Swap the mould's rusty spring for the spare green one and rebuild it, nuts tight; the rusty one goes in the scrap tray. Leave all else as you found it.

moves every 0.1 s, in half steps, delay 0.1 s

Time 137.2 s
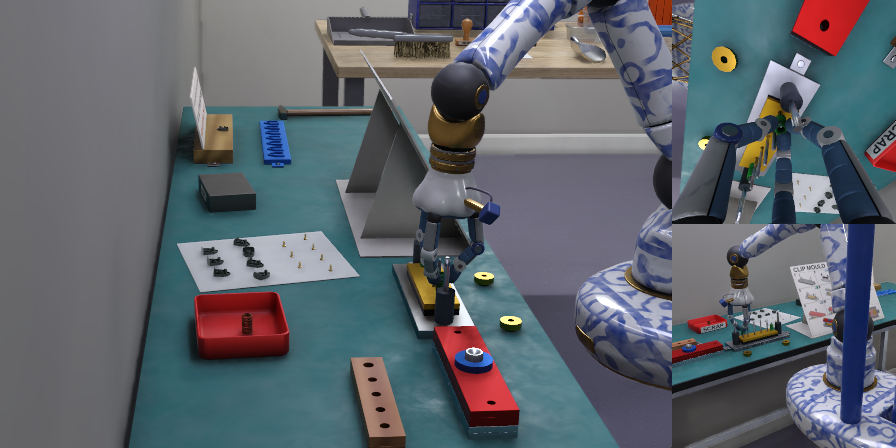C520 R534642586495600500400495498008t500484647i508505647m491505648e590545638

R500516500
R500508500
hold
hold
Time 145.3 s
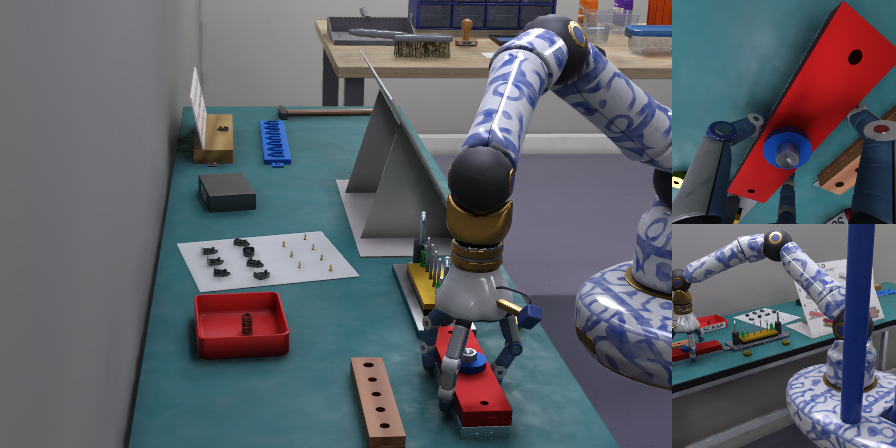C520 R539654536501600500401501489086t500472650i551537646m449537646e569567607

hold
R498488501
R498472501
R499446502
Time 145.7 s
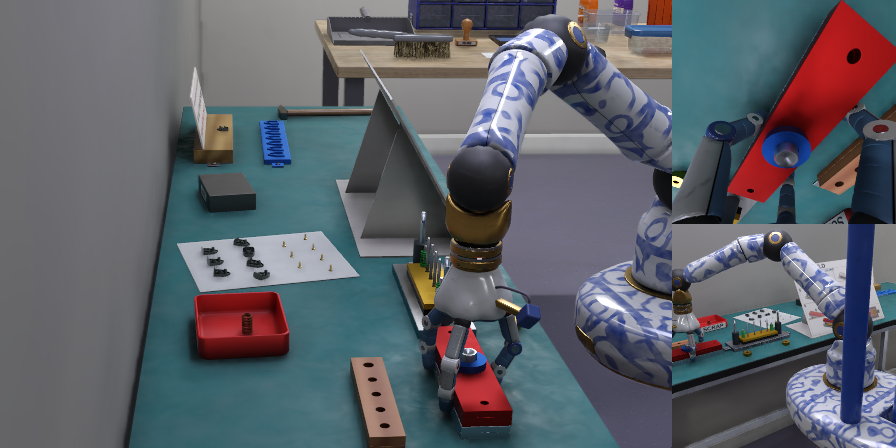C520 R539653536501600500401501489086t500472650i551537646m449536646e570566607

R502424501
R500400500
R501394502500500500500
R502398515501500498500e517478513
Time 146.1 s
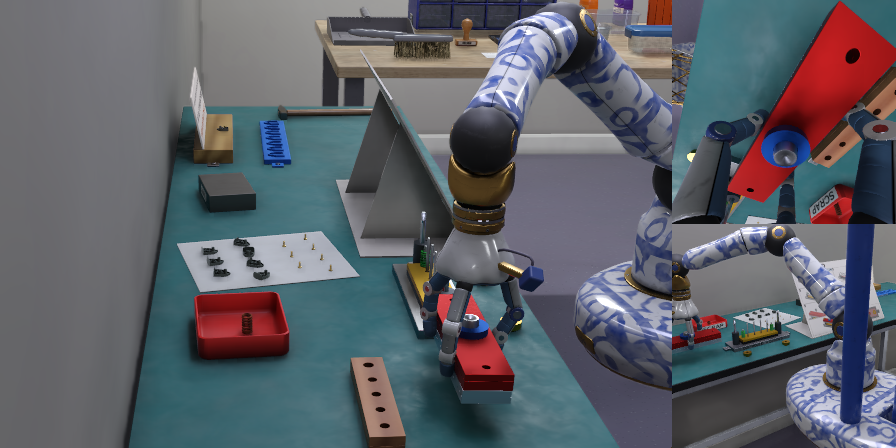C520 R538637536500600500401500489086t500472650i551537646m449536646e575560608

R499412533
R496444561
R494472583
R492490597501500498500
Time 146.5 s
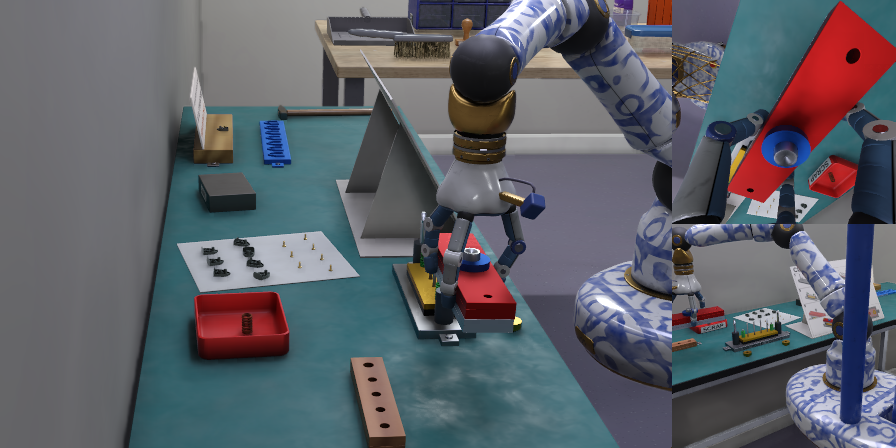C520 R538623548501600500401501489086t500472650i551536646m449536646e579554618

R493498600
R494498598e528474564
R494494598e529476560
R492494597501500498500e534476551
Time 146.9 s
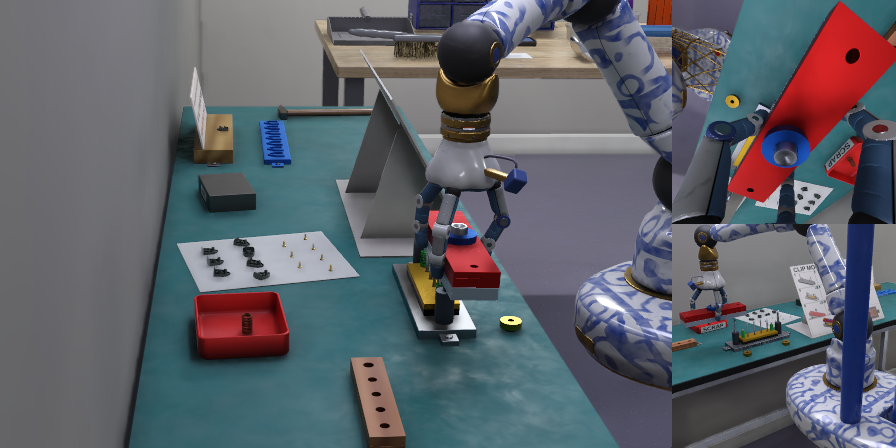C520 R537623566502600499401502489086t500472650i551536646m449536646e586547632

R494494596e536478543
R492494597502502499500
R492492595502502499500
R495492586
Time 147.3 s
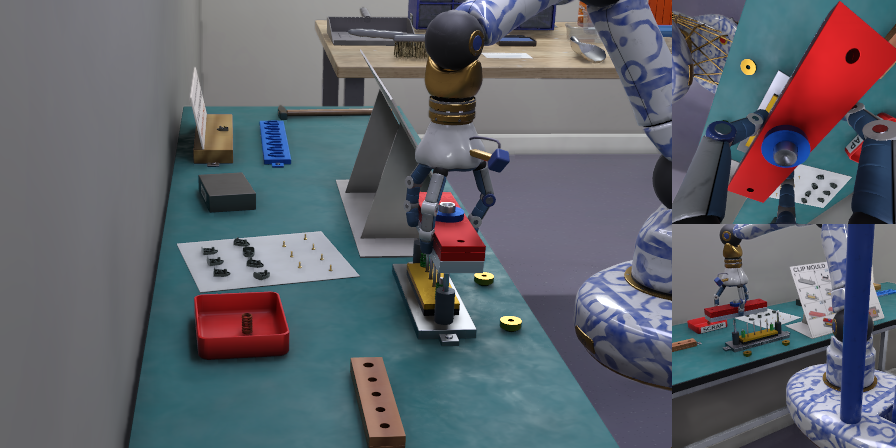C520 R535623588503600500401503490086t500472650i551536646m449536646e594543641

R495494571
R497500547
R499506525
R499504510
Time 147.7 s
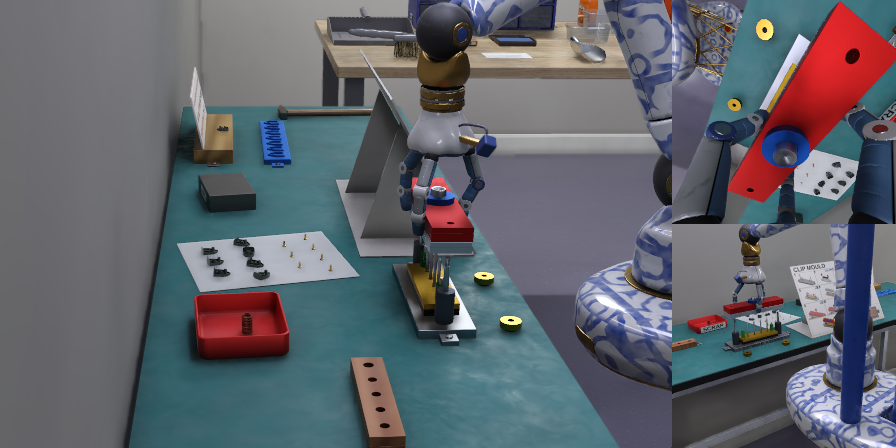C520 R534624601504600499401504490086t500472650i551536646m449536646e598541644

hold
hold
hold
hold
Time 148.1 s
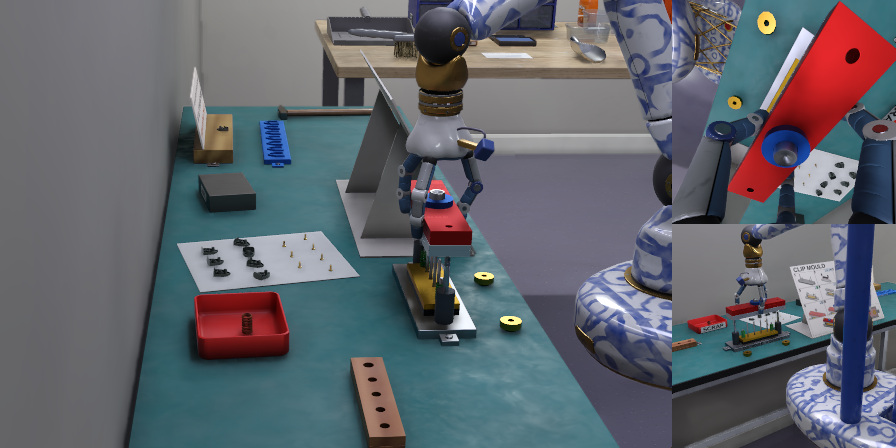C520 R534625602504600500401504490086t500472650i551536646m449536646e598541644

hold
R502494499
R502496499501498498500
R502498501
R499502502498500499500
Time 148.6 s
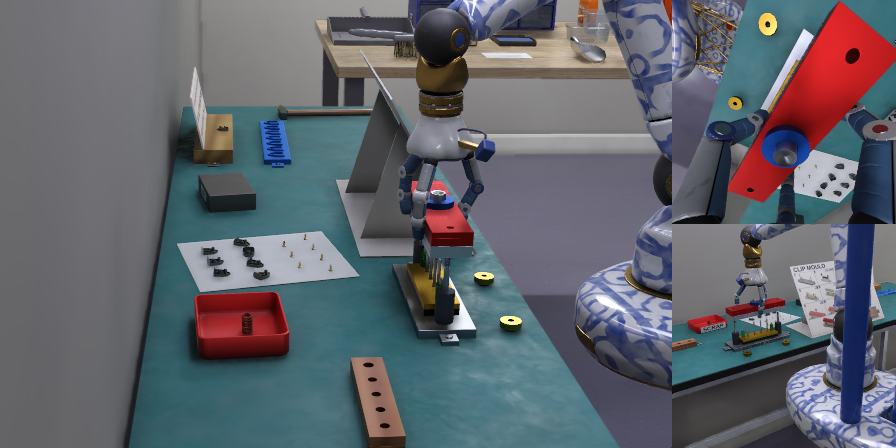C520 R534626601505600500401505489086t500472650i551536646m449536646e597542644

R502504501
R500504500
R500502500
R502502501
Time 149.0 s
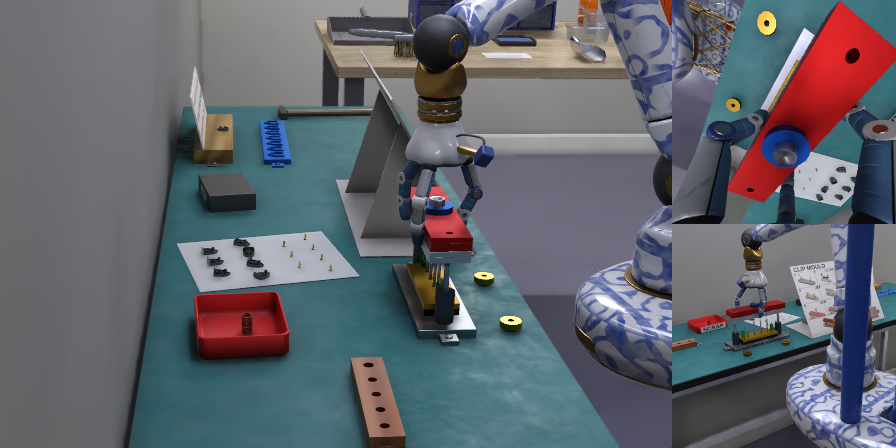C520 R534628602505600499401505489086t500472650i551536646m449536646e597542645

R502504501
R500504500
R500504500
R502502501
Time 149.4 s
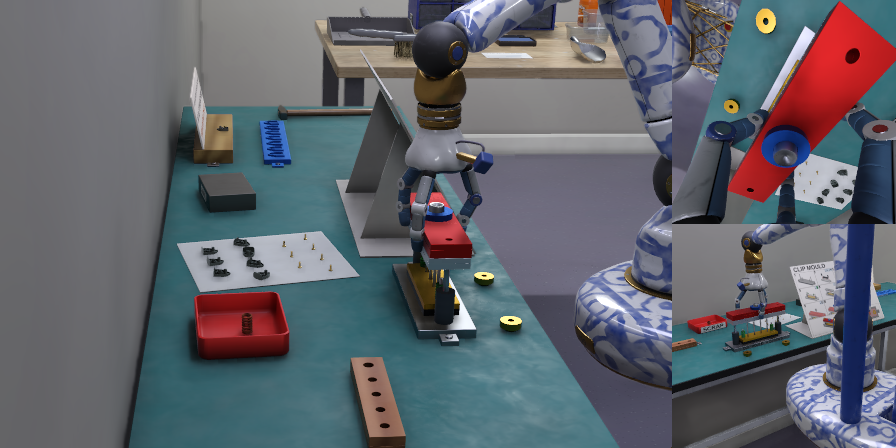C520 R534630601505600499401505489086t500472650i551536646m449536646e596542645

R502502501
R500492500
hold
hold
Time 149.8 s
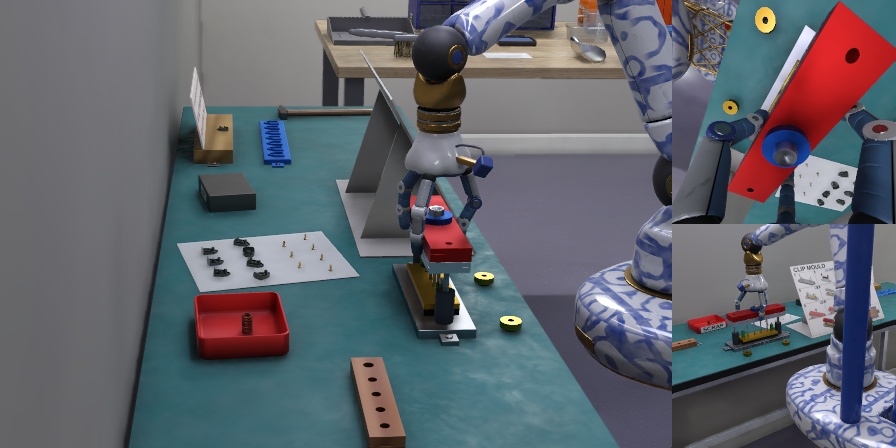C520 R534630601505600499401505489086t500472650i550536646m449536646e596542645

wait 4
R502494501
hold
R500496500
R501496498
R502496499
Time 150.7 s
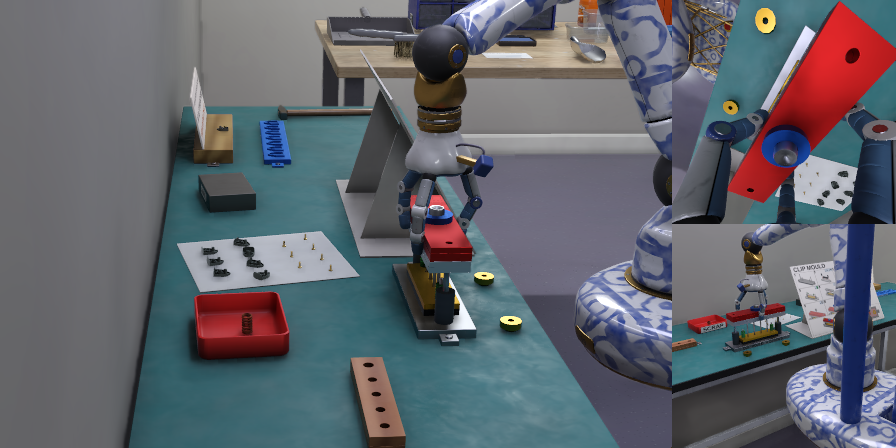C520 R534631601505600499401505489086t500472650i550536646m449536646e596543645

hold
R501494502
R501496502
hold
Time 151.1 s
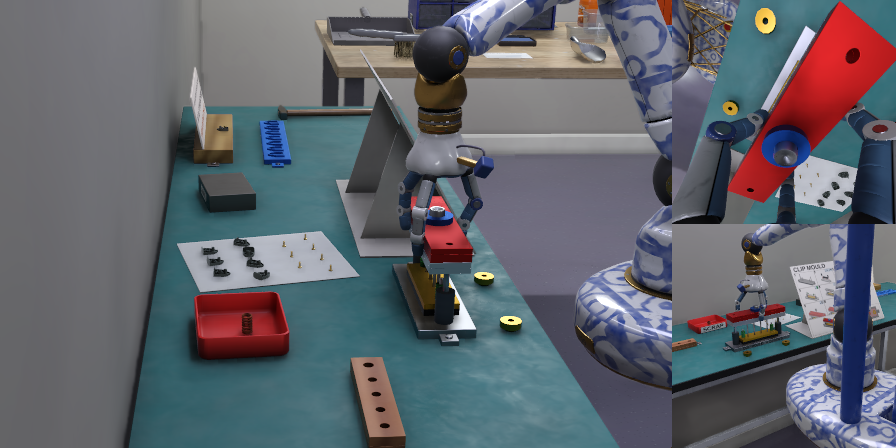C520 R534631602505600499401505490086t500472650i550536646m449536646e596542645

R501496502
R500496500
hold
R500494500
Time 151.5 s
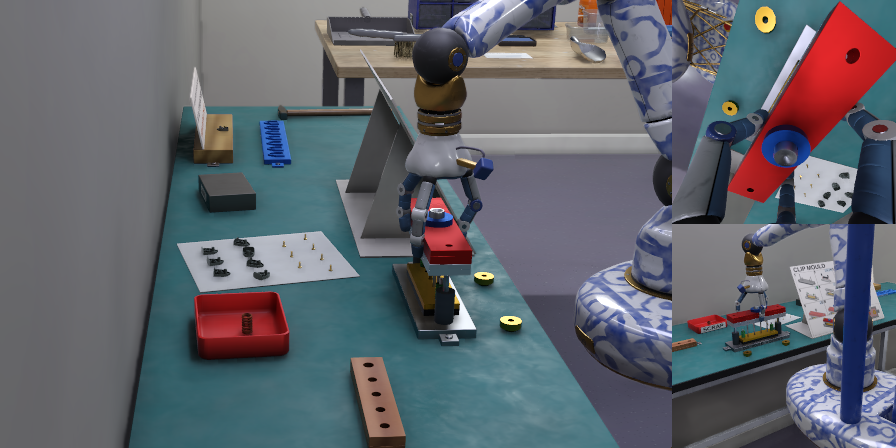C520 R534632601505600499401505489086t500472650i550536646m449536646e595543645

R500494500
hold
R502494501
R502494501
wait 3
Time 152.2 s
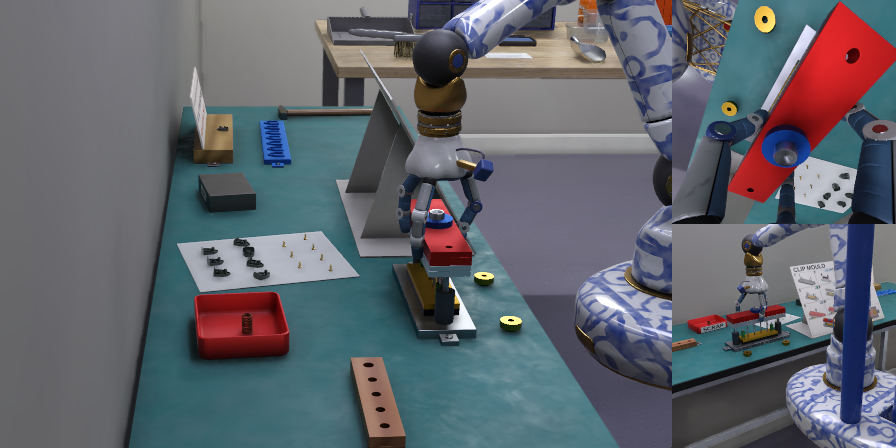C520 R534632601505600499401505490086t500472650i550536646m449536646e595543645

R500494500
R500496500
R500498500
R502498501
hold
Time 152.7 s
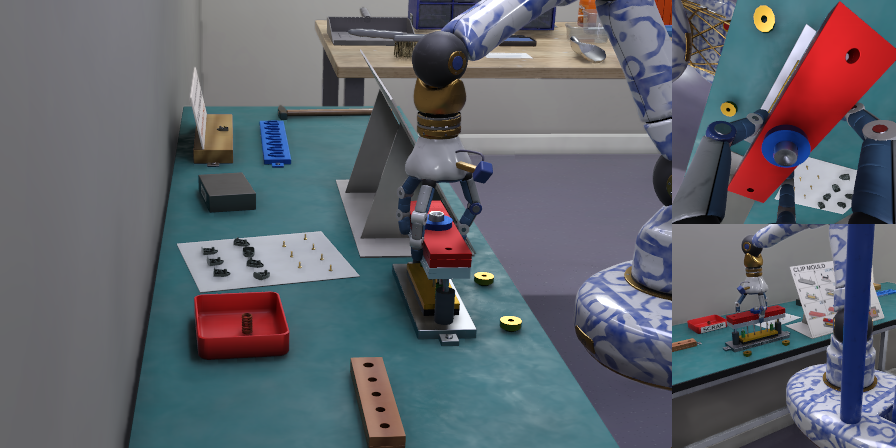C520 R534633601505600499401505489086t500472650i550536646m449536646e595543645

R500494500502502501500
R500492500
R500492500500500500500
hold
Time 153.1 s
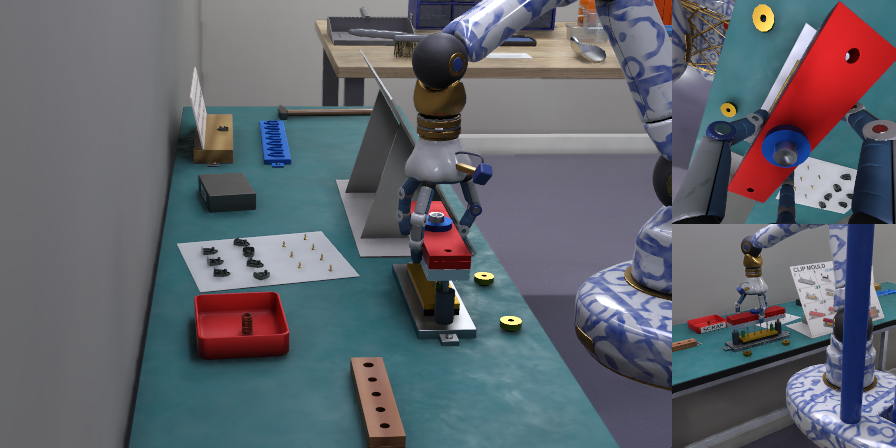C520 R534633601505600500401505490086t500472650i550536646m449536646e595543645

R501494502
R501496502498498499500
R502500501
R500504500
